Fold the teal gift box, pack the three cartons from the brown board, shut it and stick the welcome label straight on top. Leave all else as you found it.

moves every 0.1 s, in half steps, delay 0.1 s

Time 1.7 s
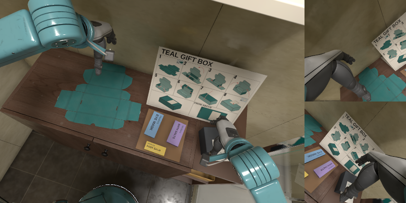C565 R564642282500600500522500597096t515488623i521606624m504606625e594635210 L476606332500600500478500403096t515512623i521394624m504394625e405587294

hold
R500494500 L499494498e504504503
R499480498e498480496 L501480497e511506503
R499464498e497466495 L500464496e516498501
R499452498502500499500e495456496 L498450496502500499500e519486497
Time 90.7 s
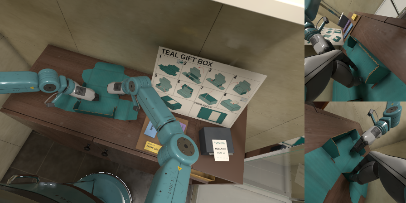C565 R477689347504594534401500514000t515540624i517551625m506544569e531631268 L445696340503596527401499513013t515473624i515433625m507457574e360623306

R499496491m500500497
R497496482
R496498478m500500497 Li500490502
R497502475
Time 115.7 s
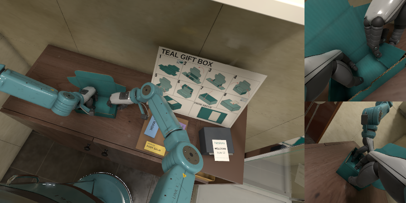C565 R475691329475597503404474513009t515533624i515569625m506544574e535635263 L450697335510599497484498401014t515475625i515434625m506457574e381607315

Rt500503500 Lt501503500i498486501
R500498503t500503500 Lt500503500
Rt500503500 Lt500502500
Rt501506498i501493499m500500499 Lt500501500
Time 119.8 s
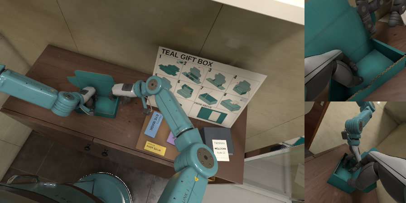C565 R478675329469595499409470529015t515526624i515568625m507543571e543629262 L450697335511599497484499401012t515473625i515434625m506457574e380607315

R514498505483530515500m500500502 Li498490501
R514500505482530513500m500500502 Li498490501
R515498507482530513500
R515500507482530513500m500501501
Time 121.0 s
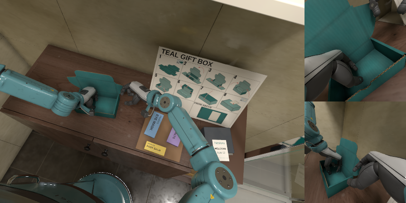C565 R487672332439579496461475589016t515525624i515569625m507543574e554631249 L450697335510599497484499401012t515472624i515434625m506457574e380607315

R514500505483530515500 Li498490502
R514500505483530515500 Li499490502
R513500508482530513500
R513502508482530513500
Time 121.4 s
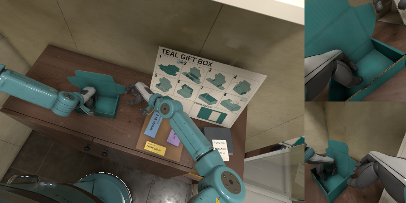C565 R489671332431572501484484597016t515525624i515569625m507543574e558628246 L450697335510599497484499401012t515473624i515434625m506457574e380607315

R510502507482530513500e515466504 Lt499501500
R511502509482530513500
R511500515482528513500
R513500538487520509500
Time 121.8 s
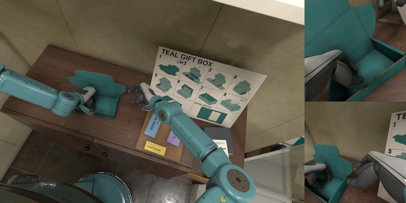C565 R491671334425566508507496600016t515525624i515569625m507543574e561622246 L450697335510599497485499401012t515473624i515434625m506457574e380607315

R514500567495508504500
R510502575 Lt500501500i498490502
R504502566
R502502543 Li498489502
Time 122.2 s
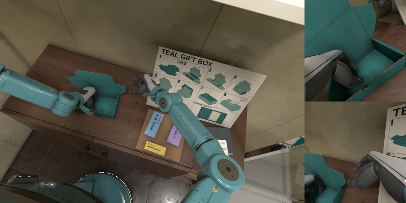C565 R493671347424564510513500599016t515525624i515569625m507543574e556623253 L450697335510599497485499401013t515473624i515434625m506457574e380607315

hold
Lt500499500
hold
R500502503
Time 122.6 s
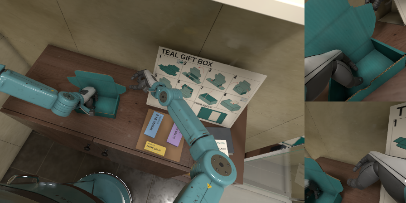C565 R493671350424564510513500599016t515525624i515569625m507543574e552625256 L450697335511599497484499401013t515473624i515434626m506457574e380607315

R480504502e497488510
R454504501 Li498488502
R457502489
R476502473
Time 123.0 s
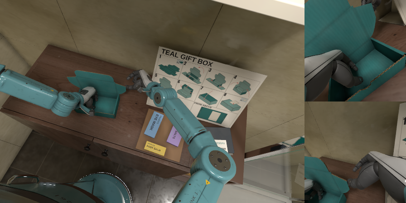C565 R487671350424564510513500599016t515525624i515569625m507543574e551622258 L450696335511599497484499401012t515473624i515434626m506457574e380607315

R484502467 Li498488501
R478502469
R469502478 Li498488501
R465502486
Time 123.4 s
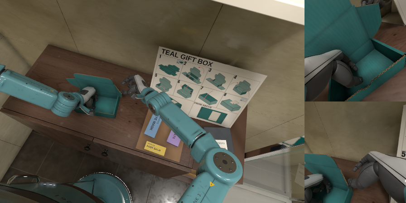C565 R483671343424564510513500599015t514527624i515569625m507543574e554620256 L450697335511599498484499401012t515473624i515434625m506457574e380607315

R462500498t502498501
R464502509
R469502515t503498501
R476502518
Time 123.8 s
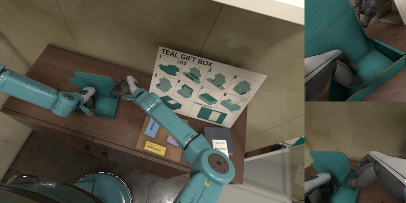C565 R475671342424564510513500599016t515525625i515569625m507543574e552625256 L450697335511599498484499401012t515473624i515434625m506457574e380607315

R481502514
R487502509
hold
Rt501501499 Li498488501
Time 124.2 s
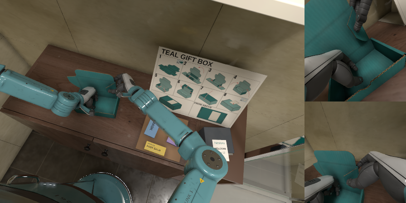C565 R472671344424564510513500599017t516524625i515569625m507543574e548626259 L450697335511599498484499401012t515473624i515434625m506457574e380607315

hold
hold
Rt500501500
R500502503
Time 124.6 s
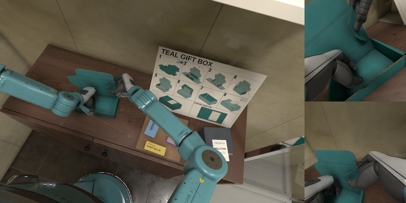C565 R472671344424564510513500599017t516524624i515569625m507543574e548626259 L450697335511599497484499401012t515473624i515433625m506457574e380607315

Rt500499500i500499500
R500502500t500499500i500496500 Li499488502
R499502498
R499504498i500496500
Ri500496500 Lt501500501
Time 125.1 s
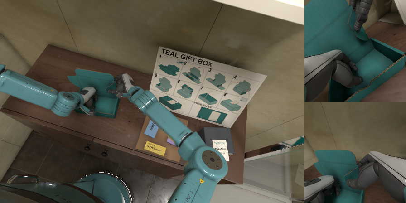C565 R472671344424564510513500599016t515523624i515566625m507543574e548627258 L450697335510599497484499401012t515473624i515433625m506457574e380607315

Ri500496500
Ri500495500
Ri500495500
Ri501495500 Lt501502500
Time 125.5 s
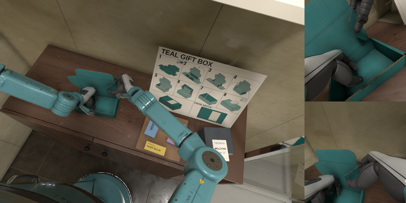C565 R471671344424564510513500599014t516523624i515561625m507544574e548627258 L449697335510599497484499401012t515472625i515433626m506457574e380607315

Ri501495500
Rt500505499i500497499 Li498489501
Rt500509499i500496498m500500498
Rm500500497
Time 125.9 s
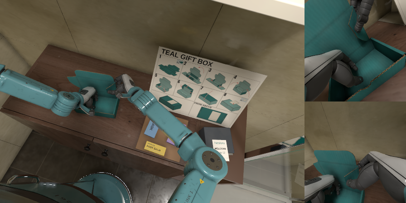C565 R471671344424564510513500599013t515523624i516557626m507544574e548627258 L450697335510599497484499401012t515472625i515434625m506457574e380607315

Ri501495499m500500497
Ri501495499m500500497 Lt501502500
Rt501504499i501494498m500500497
Rt501505499i501494498m500500497
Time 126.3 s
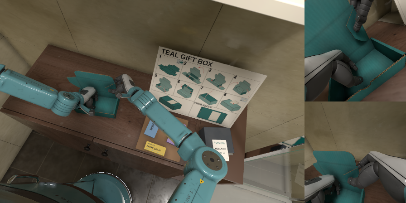C565 R471671344424564510513500599005t515529624i516555625m507544570e548627258 L450697335510599497484499401012t515473624i515433625m506457574e380607315

Rt501505499m500500497
Rm500500497 Li497489502
R501500502t500504499m500500497
Rt500502500i500498500m500501498
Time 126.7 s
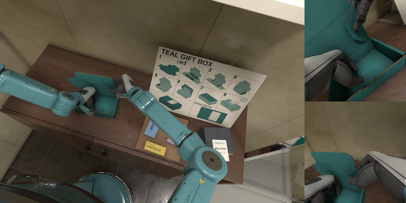C565 R471671344424564510513500599001t516532624i517552624m507544567e548627258 L450697335510599497484499401013t515473624i515434625m506457574e380607315

Lt499500500
Rt500502500i500497500 Lt499499500
Rt500503499i500496499
Rt501504499i501495499 Li498488502
